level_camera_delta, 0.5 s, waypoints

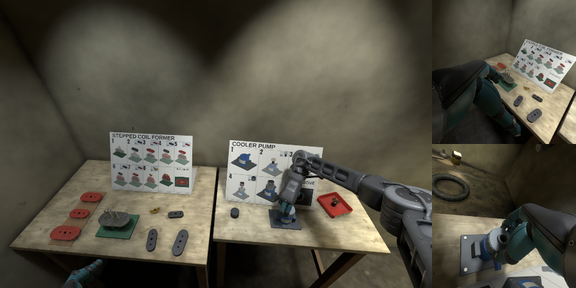R 305 712 462, 1 100 -1, -63 0 -78, 45, tips 18 17 124, 25 78 126, 7 75 125, -10 43 56. L -215 468 127, 30 78 55, 86 4 -51, 96, tips 15 12 123, 21 -106 124, 4 -106 125, -13 -107 122. Base. Camera 798, 0 62 79, 100 0 0

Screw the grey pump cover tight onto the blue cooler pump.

R505500505501614501485t502535490i496478495m499481494r500500500 L500500501 B500500500
